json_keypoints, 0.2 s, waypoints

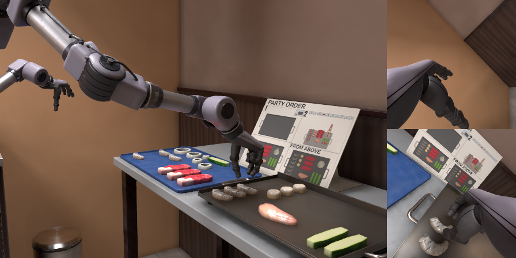R 433 -705 939, 0 0 -100, 91 -42 0, 30, tips 15 24 124, 22 69 125, 5 68 125, -12 41 59, -27 39 54. L 514 236 1088, 39 28 -88, -86 -23 -45, 96, tips 15 12 123, 26 -105 124, 5 -106 125, -16 -106 122, -40 -102 103. Base. Camera -557 -1190 1261, 82 55 -17, 56 -83 0
{"right": {"points": [432.7, -704.7, 1059.0, 410.3, -694.6, 939.0, 455.7, -715.4, 939.1], "thumb": [14.6, 23.6, 124.3], "index": [22.4, 68.6, 125.2], "middle": [5.0, 68.4, 125.5], "ring": [-11.5, 40.9, 59.2], "little": [-27.5, 39.2, 53.9]}, "left": {"points": [466.9, 202.8, 1193.3, 463.6, 222.9, 1061.6, 563.5, 249.4, 1114.2], "thumb": [15.0, 12.0, 123.1], "index": [25.9, -105.4, 124.4], "middle": [5.0, -106.2, 125.3], "ring": [-16.1, -106.3, 121.7], "little": [-39.7, -102.0, 103.2]}, "base": [0.0, 0.0, 0.000]}

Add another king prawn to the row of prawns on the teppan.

{"right": {"points": [432.6, -704.0, 1059.8, 409.5, -693.9, 939.8, 455.7, -714.2, 939.8], "thumb": [14.6, 24.4, 124.3], "index": [22.0, 69.3, 125.2], "middle": [5.0, 68.9, 125.5], "ring": [-11.5, 39.9, 65.2], "little": [-27.4, 37.9, 58.7]}, "left": {"points": [467.1, 203.6, 1194.1, 463.3, 223.5, 1062.4, 563.6, 249.7, 1114.5]}, "base": [-0.2, -0.1, 0.000]}
